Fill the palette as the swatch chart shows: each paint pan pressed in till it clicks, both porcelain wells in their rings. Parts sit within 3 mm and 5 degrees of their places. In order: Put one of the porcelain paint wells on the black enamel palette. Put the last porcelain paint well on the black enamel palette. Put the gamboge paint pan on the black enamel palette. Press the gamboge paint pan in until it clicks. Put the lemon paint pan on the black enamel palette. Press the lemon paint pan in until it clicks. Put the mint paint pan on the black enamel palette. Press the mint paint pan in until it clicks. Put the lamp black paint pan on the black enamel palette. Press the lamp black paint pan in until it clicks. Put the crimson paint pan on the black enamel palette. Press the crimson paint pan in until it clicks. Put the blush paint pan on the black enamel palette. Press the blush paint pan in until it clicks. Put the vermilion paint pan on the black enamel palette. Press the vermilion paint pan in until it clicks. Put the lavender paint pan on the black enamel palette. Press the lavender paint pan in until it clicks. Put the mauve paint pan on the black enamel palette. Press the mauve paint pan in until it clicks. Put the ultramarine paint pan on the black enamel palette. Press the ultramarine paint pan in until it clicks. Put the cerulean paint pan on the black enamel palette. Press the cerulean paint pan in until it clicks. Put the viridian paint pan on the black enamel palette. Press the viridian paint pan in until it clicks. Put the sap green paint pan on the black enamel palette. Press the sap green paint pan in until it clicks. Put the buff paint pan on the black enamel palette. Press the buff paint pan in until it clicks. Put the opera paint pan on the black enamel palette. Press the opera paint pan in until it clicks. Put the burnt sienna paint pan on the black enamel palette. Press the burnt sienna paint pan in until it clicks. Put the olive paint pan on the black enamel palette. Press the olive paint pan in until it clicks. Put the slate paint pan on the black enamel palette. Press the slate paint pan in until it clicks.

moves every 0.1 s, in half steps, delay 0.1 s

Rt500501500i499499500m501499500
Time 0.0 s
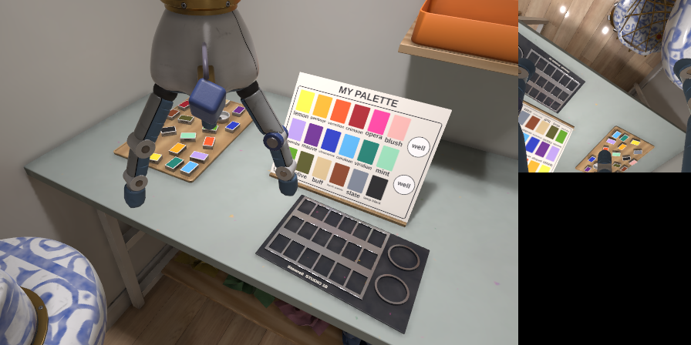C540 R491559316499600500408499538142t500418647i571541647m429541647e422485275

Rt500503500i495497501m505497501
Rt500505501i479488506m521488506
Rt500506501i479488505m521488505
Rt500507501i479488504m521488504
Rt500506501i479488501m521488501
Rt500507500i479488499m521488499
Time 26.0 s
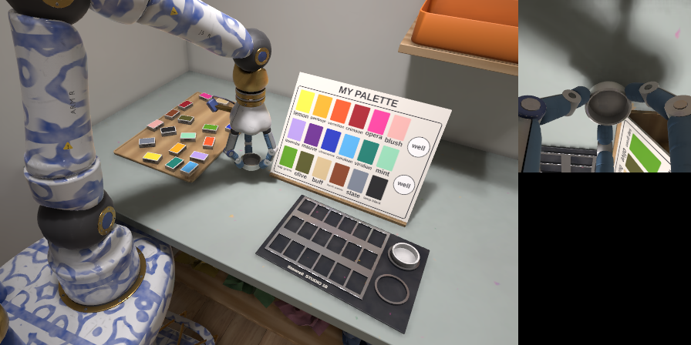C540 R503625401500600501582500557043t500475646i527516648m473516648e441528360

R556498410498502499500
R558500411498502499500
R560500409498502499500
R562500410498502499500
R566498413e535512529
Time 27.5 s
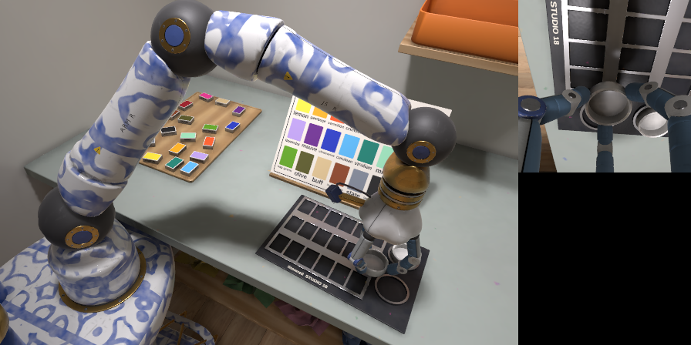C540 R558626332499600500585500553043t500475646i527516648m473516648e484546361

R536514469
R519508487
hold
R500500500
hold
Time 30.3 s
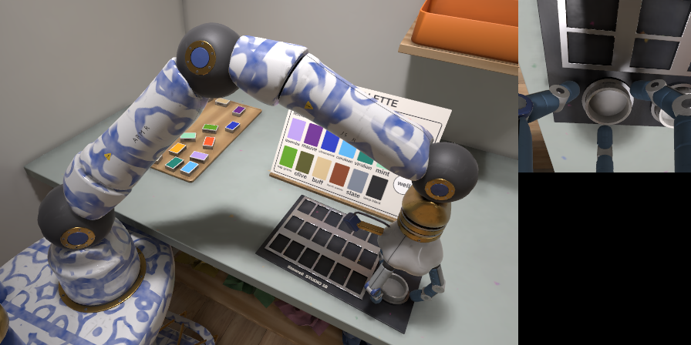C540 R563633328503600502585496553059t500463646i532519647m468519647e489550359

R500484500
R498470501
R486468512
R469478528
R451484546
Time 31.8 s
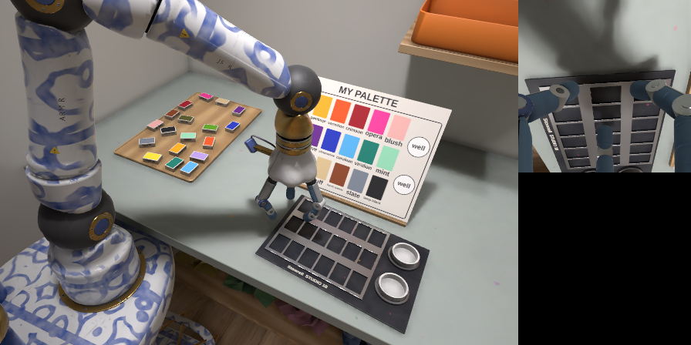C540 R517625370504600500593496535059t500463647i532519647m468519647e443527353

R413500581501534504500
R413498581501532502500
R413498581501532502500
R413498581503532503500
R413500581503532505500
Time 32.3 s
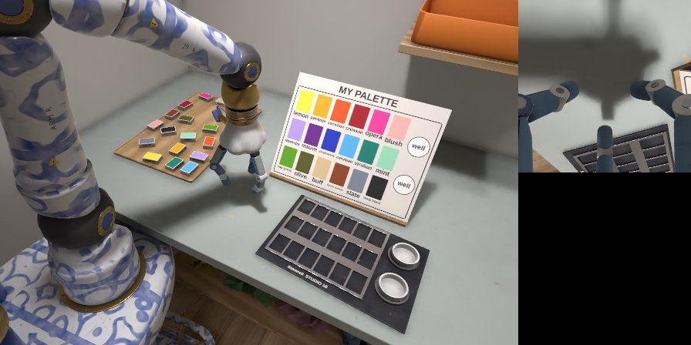C540 R494625391503600499600497506059t500463647i532519647m468519647e437526343

R413500581503534505500
R411500582501534502500
R411500582501534502500
R413502583503532503500
R421506575503532505500
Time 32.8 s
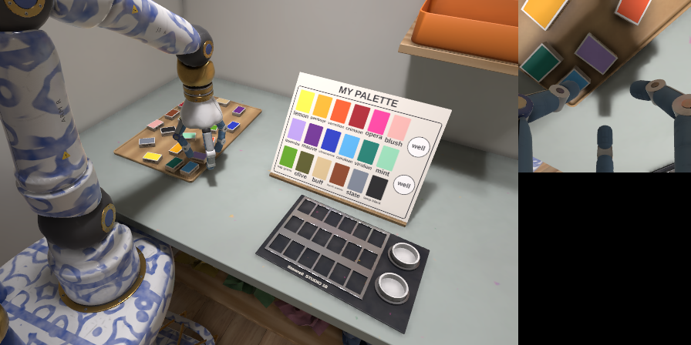C540 R471626412502600499597498477059t500463647i532519647m468519647e436526348

R431510565503532505500
R447512551503528503500
R465514533501522502500
R482508518501512502500
R494504507
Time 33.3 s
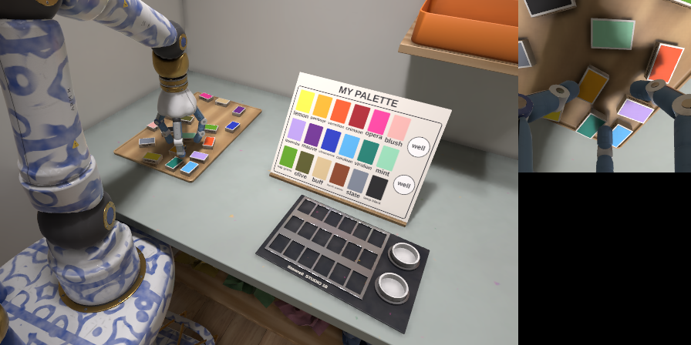C540 R459629423500600499590499456059t500463647i532519647m468519647e435527355

R500500500502500501500
hold
Rt500498500i494496500m505497500
Ri497498501m503498501
Ri497498501m503498501
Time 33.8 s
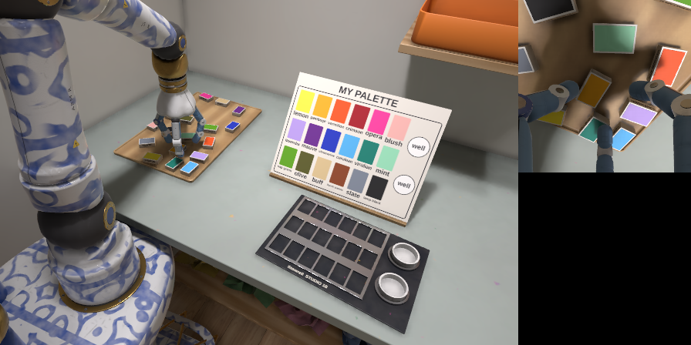C540 R459629423500600500590500456056t500462647i530518647m470518647e435527356

Ri497498501m503498501
Ri497498501m503498501
Ri497498501m503498501
Ri496498501m503498501
Rm503498501
Ri496498500m504498500
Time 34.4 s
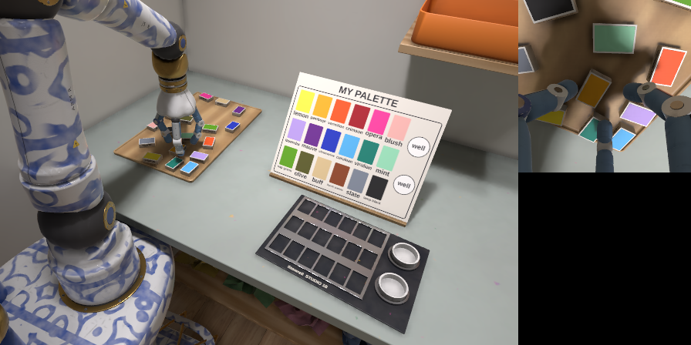C540 R459629423500600500590500456049t500461647i525515649m474515649e435527356

Ri495497500m505497500
Ri495497500m505497500
Ri495497499m505497499
Ri494496499m506497499
Ri494496498m506496498
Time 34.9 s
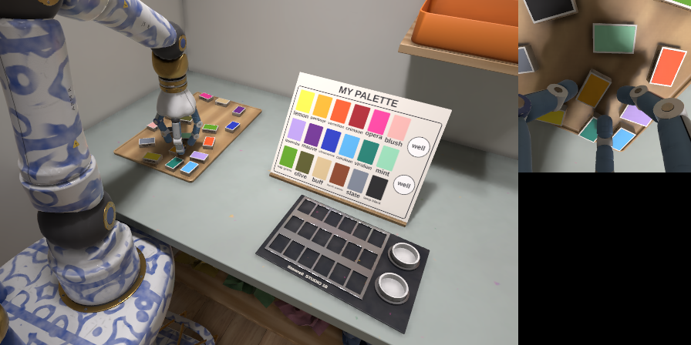C540 R459629423500600500590500456039t500461647i519511649m481511649e435527356

Ri494497499m506497499
Ri494497498m506497498
Ri496498499m505497499
Rm503498499
hold
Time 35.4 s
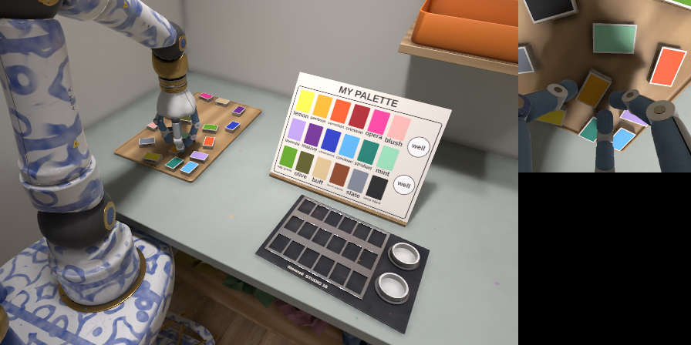C540 R459629423500600500590500456027t500461647i511506647m489507647e435527356

R500504500
R500510500
R500518500
R500524500
R500518500
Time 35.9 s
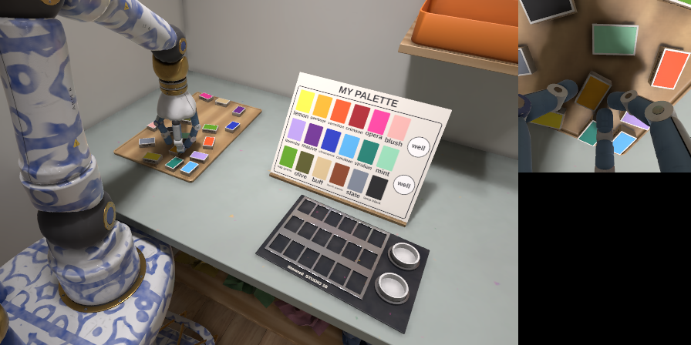C540 R459632423500600500590500456026t500461647i510506647m490506647e435527358

hold
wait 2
Rt500503500
hold
Rt500503500
Rt500503500
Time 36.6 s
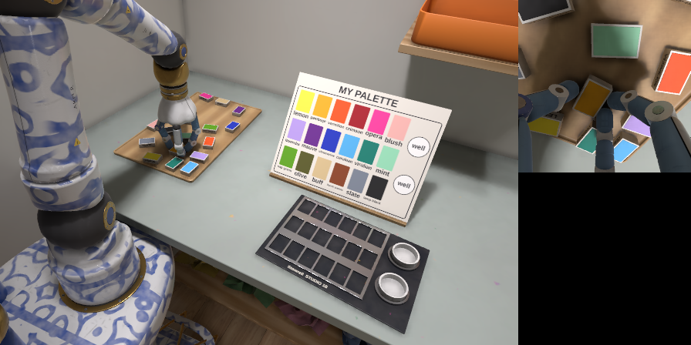C540 R459633423500600500590500456025t500463647i510506647m490506647e435527358

Rt500503500
Rt500503500
Rt500503500
Rt500503500
Rt500503500i500499500m500499500
Rt500503500
Rt500504500i500498500m500498500
Rt500505499i500497499m501497500
R502498501t500506499
R502486501
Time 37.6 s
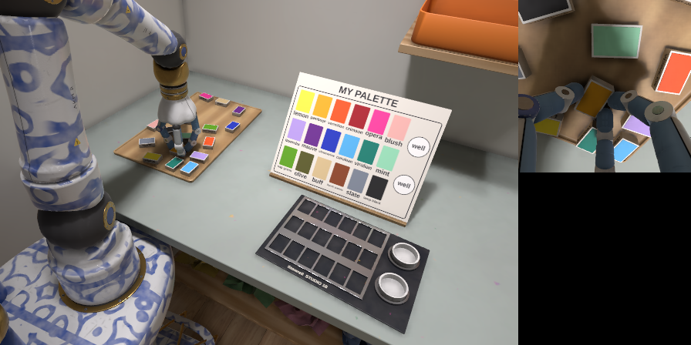C540 R459633423500600500590500456022t500468647i510506647m490506647e435527358

R502472499
R514468489
R532474478500502500500
R556480467
R574486455500504500500
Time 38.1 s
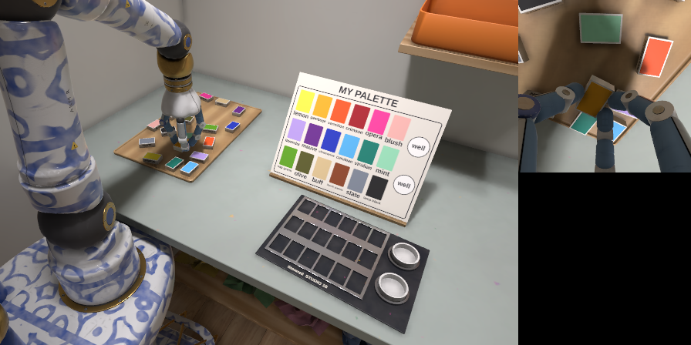C540 R464627420500600500589500455022t500468647i510506647m490506647e435526354

R584492448498504499500
R592498442498504499500
R595500441499504498500
R595500441499504498500
R592500442499504498500
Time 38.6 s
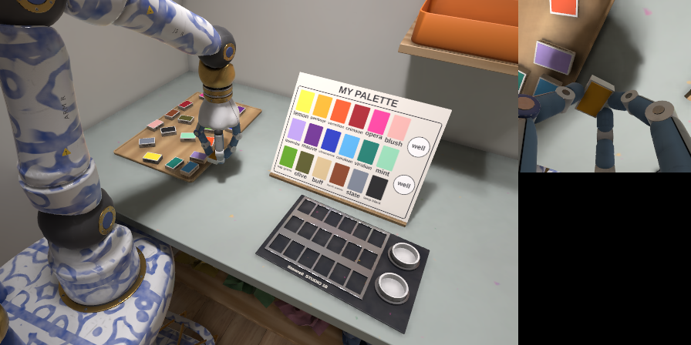C540 R487625406500600500588500452022t500468647i511506647m490506647e437526352

R595500441498504499500
R595500441498504499500
R595500441499504498500e527510543
R594500443499504498500
R594498443499504498500
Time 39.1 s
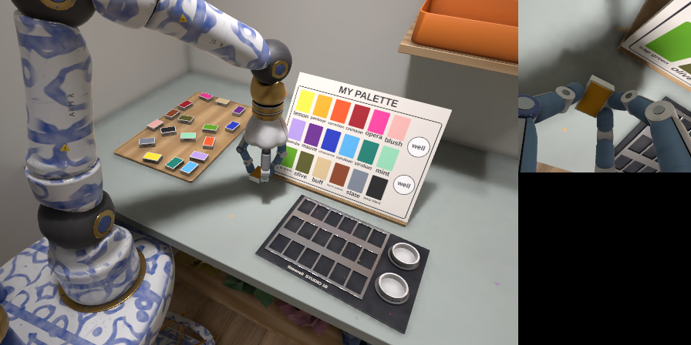C540 R514625389499600500586501449022t500468647i511506647m490506647e445529362

R597500441499504498500
R595502441499504498500
R585508446
R575512451501504498500
R556514465501504498500
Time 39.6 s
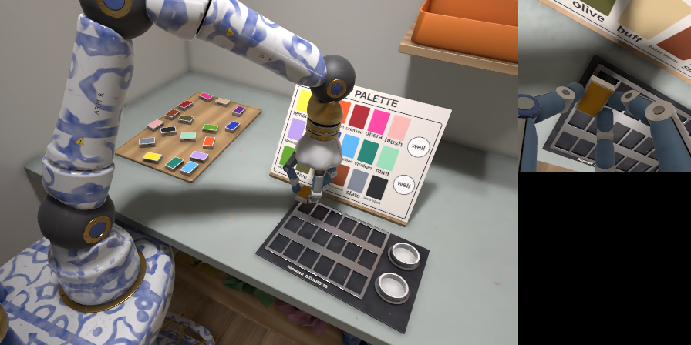C540 R537627374499600500584501446022t500468647i511506647m490506647e461536371

R538514476
R518508489
R507502498
hold
hold
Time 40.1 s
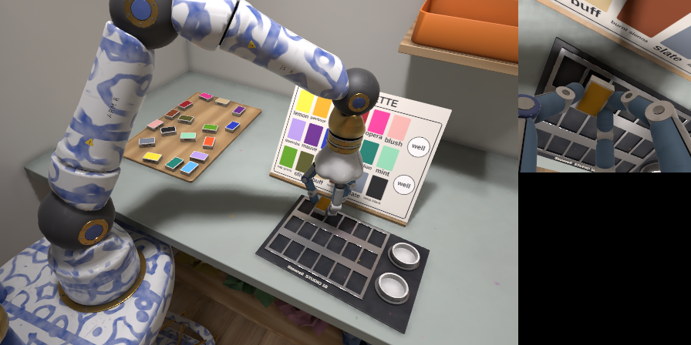C540 R543629371500600500584500445022t500468647i511506647m490506647e466538372

R496502499500502500500
R492504498
R494508498
R498510499
R500514500
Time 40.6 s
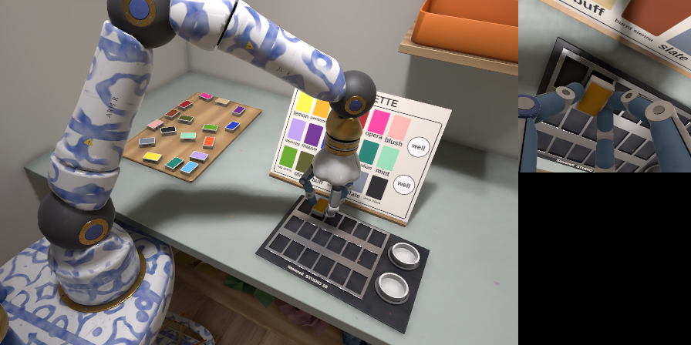C540 R542630371500600500583500444022t500468647i511506647m490506647e466538372

R500514500
R500512500
R500508500
hold
hold
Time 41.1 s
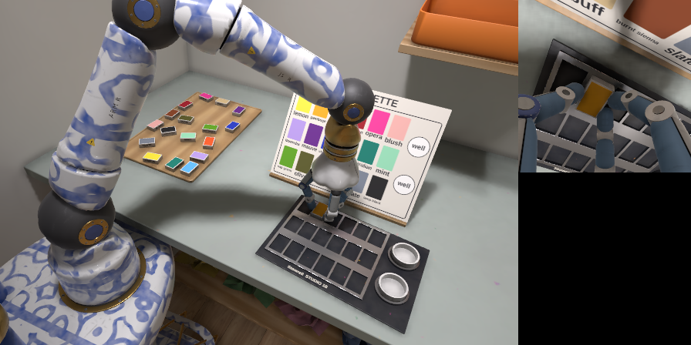C540 R542633371500600500583500444021t500468647i511506647m490506647e466539373

Rt500496500i502501500m498501500
hold
hold
Rt500496500m498501500
Rm497501501
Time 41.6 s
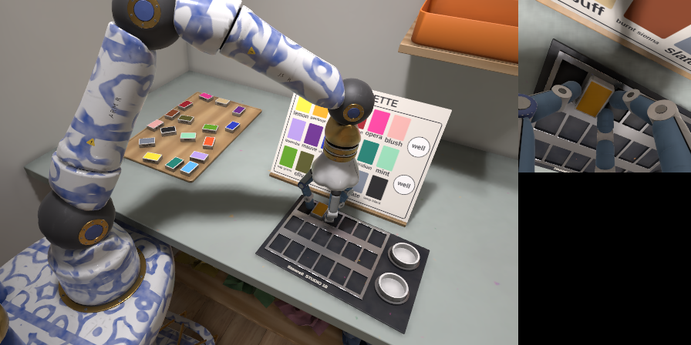C540 R542633371500600500583500444026t500464648i512507647m489507647e466539373

R500500500t500499500
Rm498500501
Rm499499501
Rm500499501
Rm501498500
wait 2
R500500500m500499499
R502496499m500500499
R502486499m500501499
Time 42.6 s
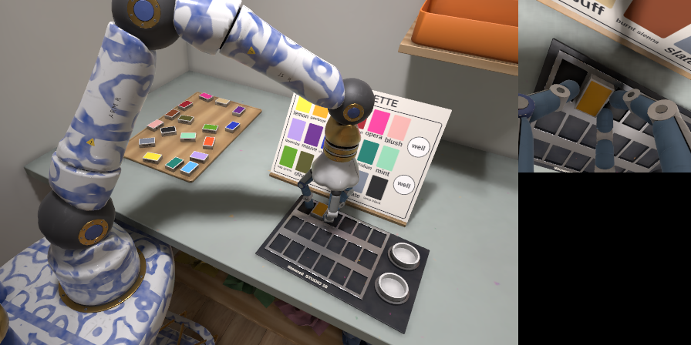C540 R542633371500600500583500444027t500462648i512507647m489507647e466539373

R505478497
R511476493496500493500m499501500
R518482489491498487500t500500499m498500500
R520490489490498484500i501500500m498500500
R517498491490500484500
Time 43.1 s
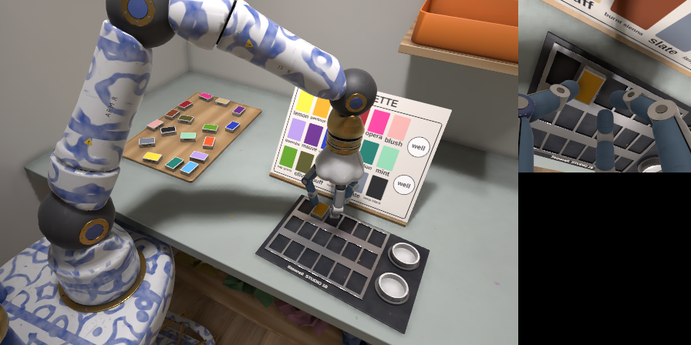C540 R544628369505600497583495445028t500462647i512507647m488507647e465537372

R511508493493500489500
R502516499
R502520501
R500520500
R502520501t500498502
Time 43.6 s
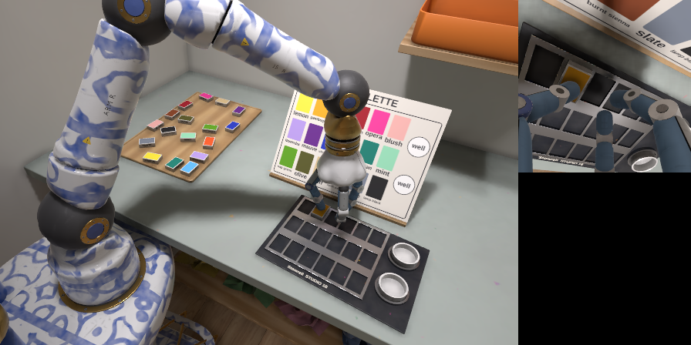C540 R546630368512599493583487446028t500464645i513507647m487507647e464537373

Rt500496503
Rt500495504
Rt500492504
R502516499t500496503
R502502499t500497501
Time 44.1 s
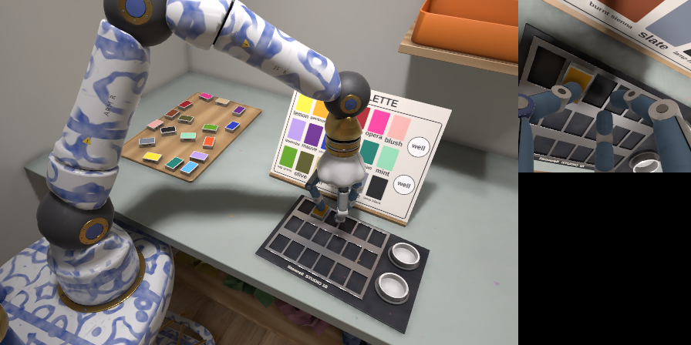C540 R546630368510599494583488446027t500465646i513507647m487507647e464538373

R500486500497498497500
R485478508497486497500
R463478518500472500500
R440486528499462502500
R420492539501454502500
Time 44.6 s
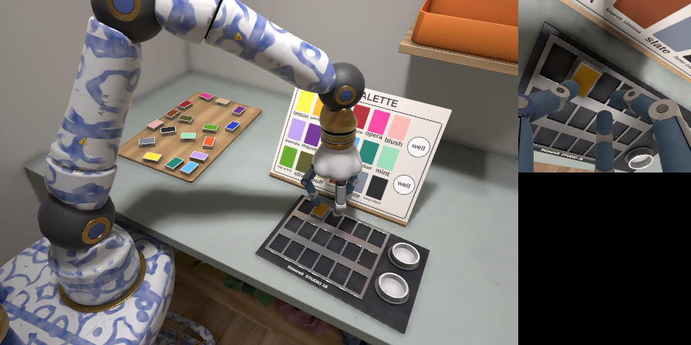C540 R543626370511599494588487454029t500462647i513507647m487507647e460535370

R405494547501450502500
R400498549501450504500
R397500553500450506500
R395500552500450506500
R395500550498452506500
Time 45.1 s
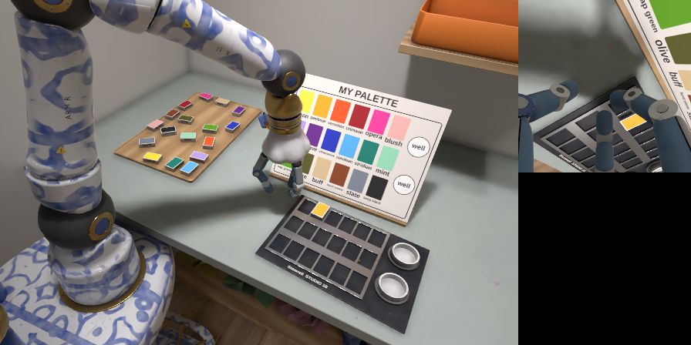C540 R519625382511599500599489497029t500462647i513507647m487507647e443527355

R395500552498452506500
R392500553498450506500
R395498552498450506500
R394498554498450506500
R392500553498450506500
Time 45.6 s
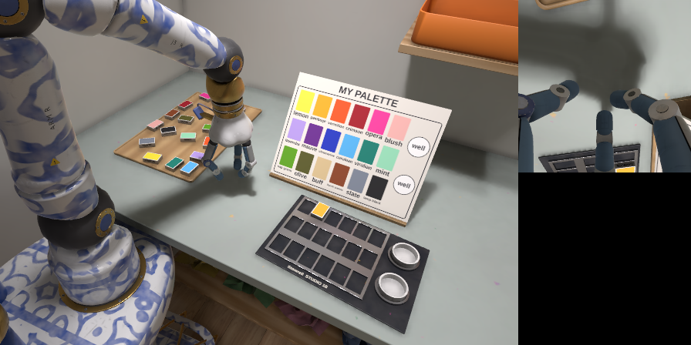C540 R491625395508600502591492541029t500462647i513507647m487507647e435526342

R393500552498450506500
R394500554498450508500
R394502554496450507500
R394504554496450505500
R402506550499450504500
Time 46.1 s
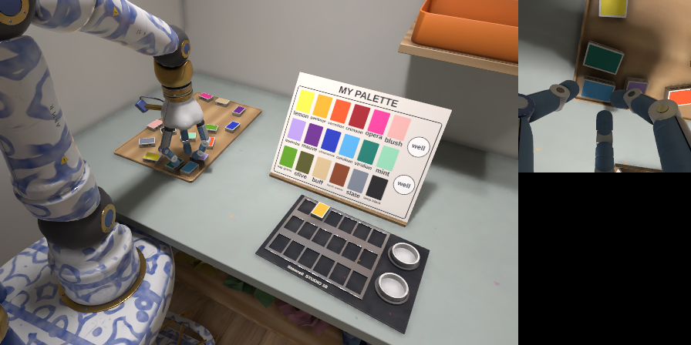C540 R461626410503600502560497580029t500462647i513507647m487507647e434526342

R413508545499450504500
R436512533497458503500
R456514522497468503500
R478510512499482504500
hold
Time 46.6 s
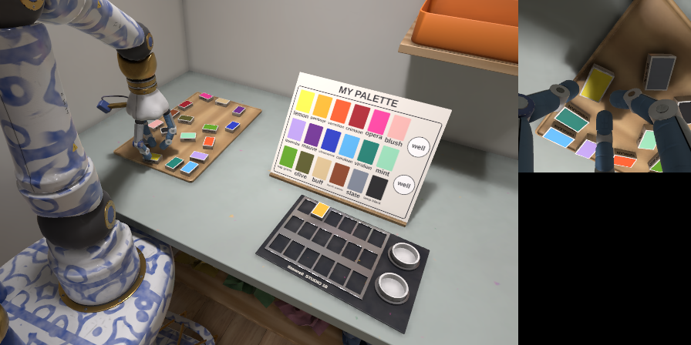C540 R443628419501600500527500596029t500462647i513507647m487507647e433526349

hold
hold
hold
R502504501
R504512499
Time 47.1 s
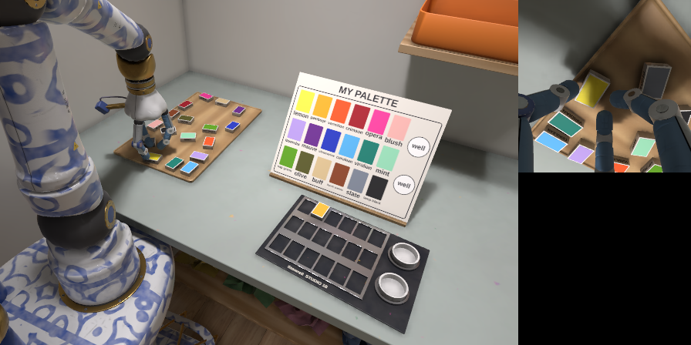C540 R443629419500600500526500597029t500462647i513507647m487507647e433526349

R502520499
R502524501
R500518500
hold
hold
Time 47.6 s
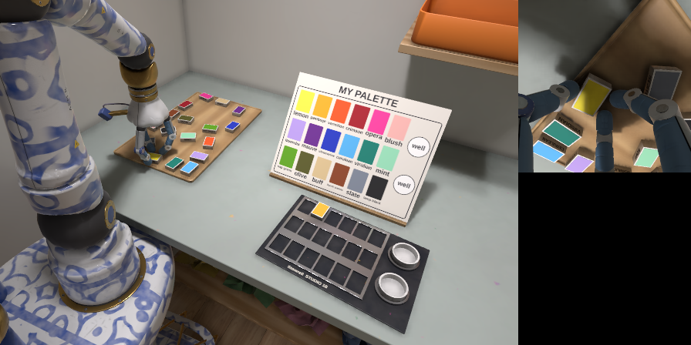C540 R443633419500600499526501597029t500463647i513507647m487507647e433526352

hold
R500500500
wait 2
Rt500503500i498499500m502499500
hold
Rt500504500
Rt500504500i498499500m502499500
Rt500505499
Rt500506499
Rt500506499
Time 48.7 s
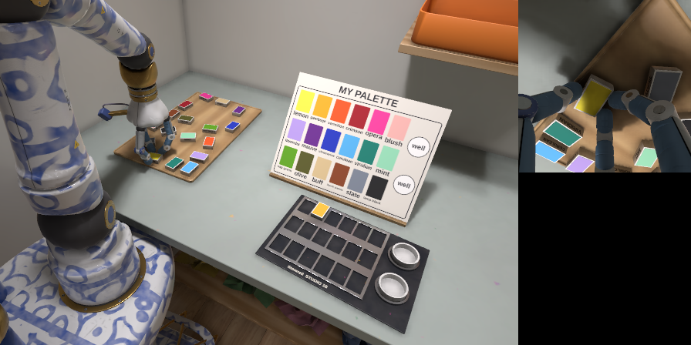C540 R443633419500600500526500596024t500466647i511506647m489507647e433526351

Rt500506499i498498499m502498500
Rt500506498i497497498m502497499
Rm502496498
Ri497496498
Rm501495498
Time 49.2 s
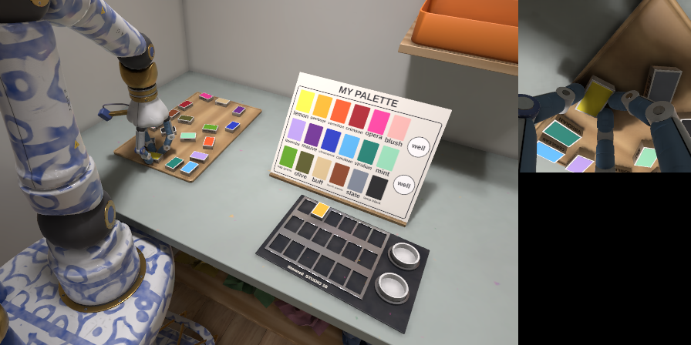C540 R443633419500600500526500596022t500469647i510507647m490507647e433526351

R500496500
R500484500
R505472504500502500500
R530476517500516500500
R557486534500530500500
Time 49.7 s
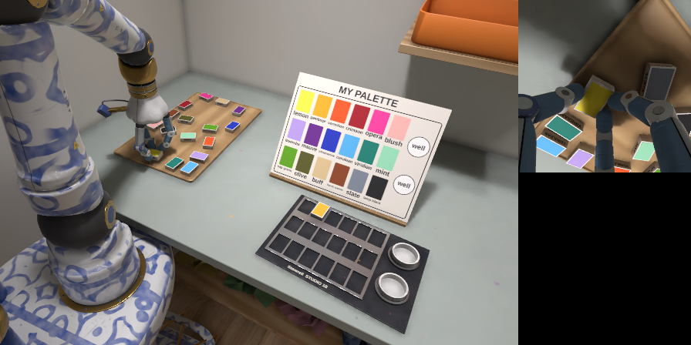C540 R444630419500600500527500596022t500468647i510507647m489506647e433526350

R568496539500534500500
R561500535500532500500
R535502521501520498500
hold
hold
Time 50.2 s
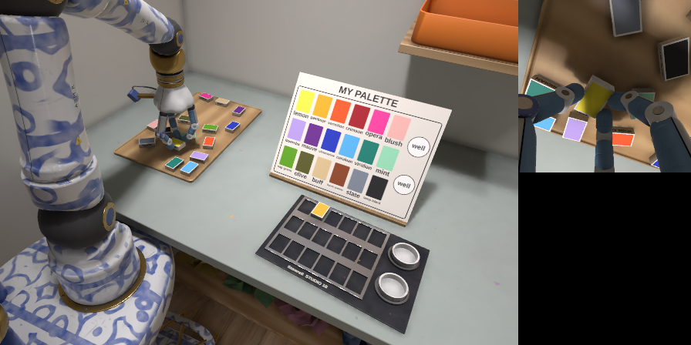C540 R457628428500600500550500587022t500468647i510507647m489506647e435527359

hold
R500508500
R500516500
R500518500
R500516500
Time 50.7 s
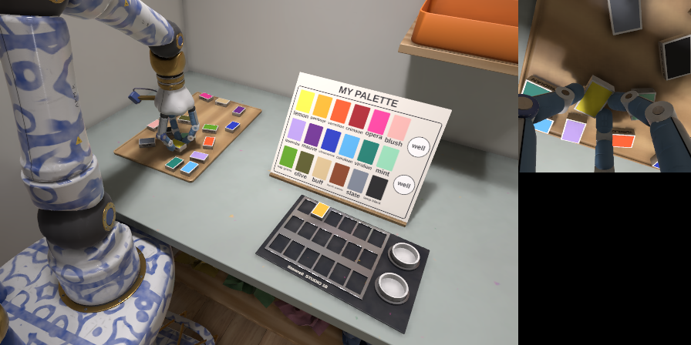C540 R457631428501600500550500586022t500468647i510507647m489506647e435527361

R500512500
R500508500
R500504500
hold
hold
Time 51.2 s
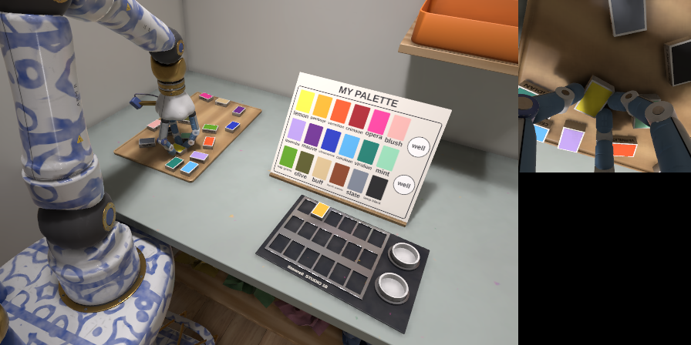C540 R457633428501600500550500586022t500468647i510506647m489506647e435528362

Rt500496500i502501500m498501500
hold
Rt500496500
Rt500497500i502501500
Ri502501500m499501500
Rt500499500
Ri501500500
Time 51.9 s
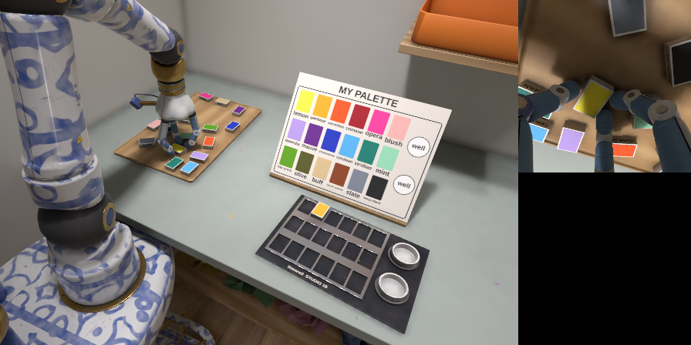C540 R457633428501600500550500587030t500462647i513508646m487507647e435528362

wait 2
R500484500
R500470500
R502474501500502500500
R503488503499506502500
R503498505
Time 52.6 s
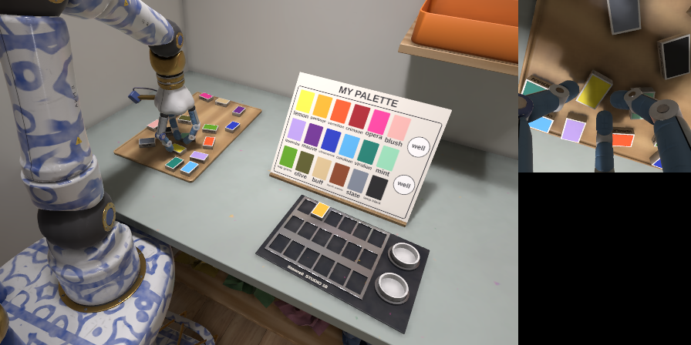C540 R457629428500600500551500586030t500462647i513508646m487508647e435527360

hold
R500500500
hold
hold
R500504500
R501512498
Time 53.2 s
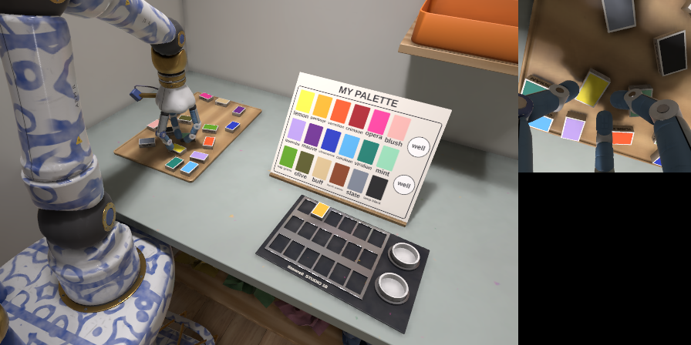C540 R458629428500600500552500585030t500462647i513508646m487508647e435527360

R501520498
R500524500
R500518500
hold
hold
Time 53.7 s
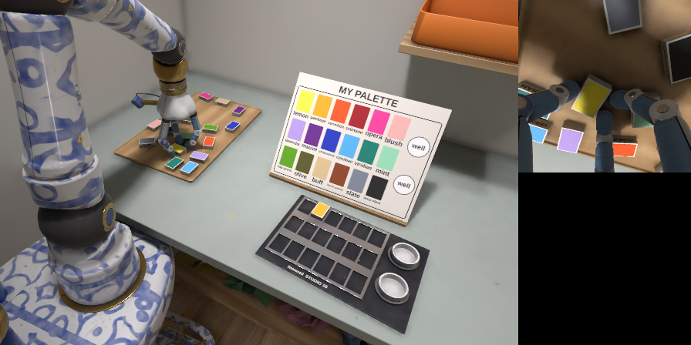C540 R458633428500600500552500585030t500462647i513508646m487508647e435528363

hold
Rt500504500i498499500m502499500
hold
Rt500504500
Rt500504500i498499500m502499500
Rt500504500
Rt500504500i499499500m502499500
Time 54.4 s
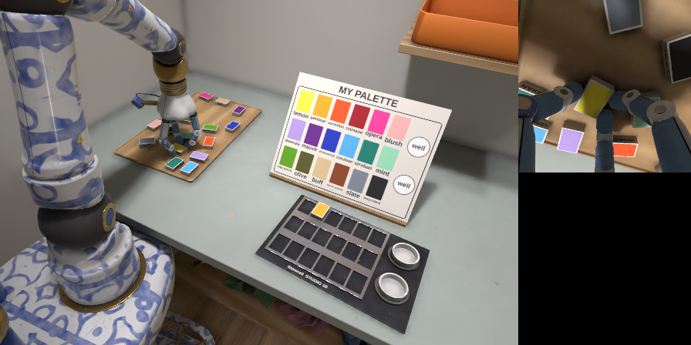C540 R458633428500600500552500585024t500467647i511507647m488507647e435528362

Rt500505499i499498500
Rt500506498i499497500m502498499
Rm503497499
Rt500506498i499496499m503496498
Ri498495498m502495498
hold
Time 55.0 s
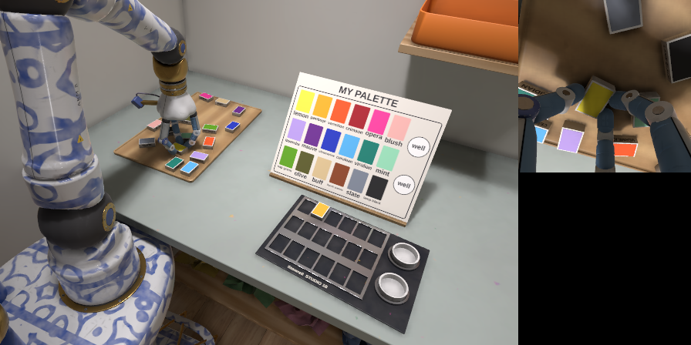C540 R458633428500600500552500585022t500469647i511507648m489507647e435528362

R498498499
R498484499
R498472499
R492474506
R484486510
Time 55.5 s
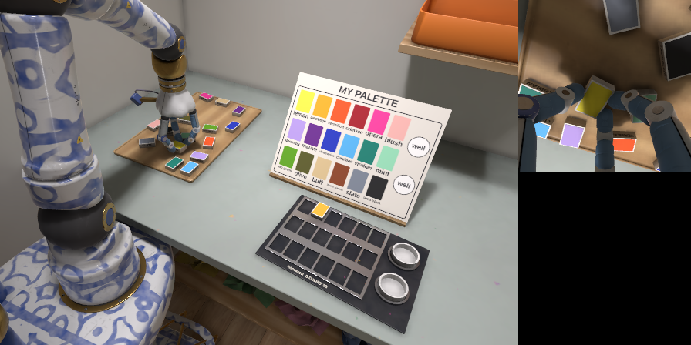C540 R457629428500600500552500585022t500468647i511506647m489507647e435527360

R482496511
R483498509
R490500505
hold
R500500500
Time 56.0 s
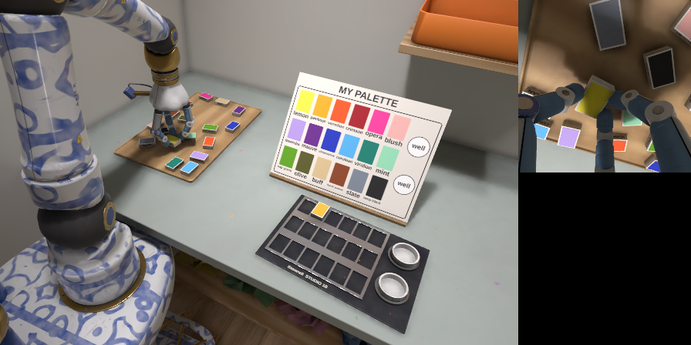C540 R454629430500600500552500585022t500468647i511506647m489507647e434527361

hold
R500500500
R500508500
R500516500
R500518500
R500516500
